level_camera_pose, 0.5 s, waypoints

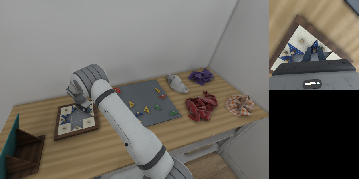R -337 738 571, 7 99 13, 87 0 -49, 22. Base. Camera 1577, 0 68 73, 100 0 0
R416684393507599513587500451022 B500500500

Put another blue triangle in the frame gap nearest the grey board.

R418677394506599512589500454022
